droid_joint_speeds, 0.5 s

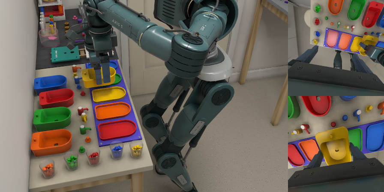R joints 87 8 -101 94 -94 79 -94, 400 35 96, 0 -1 -100, 0 -100 1, 79. L joints 103 59 -89 118 102 -97 59, 390 240 260, 0 0 -100, 0 -100 0, 110. Torso joints 410. Base. Camera 456 1056 801, -18 -76 -63, -97 23 0

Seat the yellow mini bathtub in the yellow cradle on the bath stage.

[-0.12, -0.16, -0.09, -0.04, -0.13, -0.08, 0.16, 0.37, 0.00, 0.00, 0.00, 0.00, 0.00, 0.00, 0.00, 0.00, 0.000, 0.000, 0.000, 0.000]
